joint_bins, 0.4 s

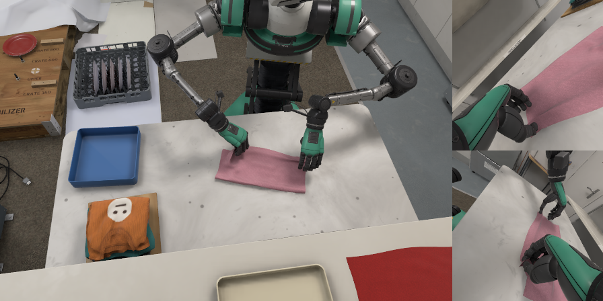R joints 78 56 -67 103 99 -63 -44, 521 -139 14, 1 1 -100, 14 99 1, 0, tips 14 47 120, 22 58 124, 4 57 124, -12 54 122, -28 56 110. L joints 80 47 -73 118 33 -77 67, 567 103 28, 10 0 -99, -99 6 -10, 35, tips 15 -22 124, 21 -72 126, 4 -71 126, -13 -72 122, -28 -73 109. Torso joints 123. Base. Camera 1223 -118 1093, -53 -4 -85, -11 99 2

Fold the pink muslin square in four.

128 128 128 128 128 128 128 0 128 128 128 128 128 128 128 128 128 128 128 128 128 128 128 127 128 128 128 127 129 128 91 128 128 128 128 128 128 128 128 128 128 128 128 128 128 128 128 128 128 128
